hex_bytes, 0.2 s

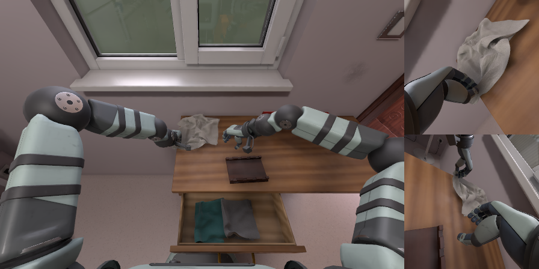R 123 529 390, -1 100 -1, -71 0 70, 40, tips 12 13 104, 17 65 105, 3 66 105, -10 66 102. L -112 597 432, -1 100 0, -10 0 -99, 0, tips 13 -39 102, 16 -50 105, 3 -48 104, -11 -45 102. Base. Head 0 50. Camera 1419, 0 77 64, 100 0 0

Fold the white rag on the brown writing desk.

8047FD7FD8008008008168008008008008008008008008008008008007ED8267657E17E77E2FFF800800800800800800800800800800800800800800800800800
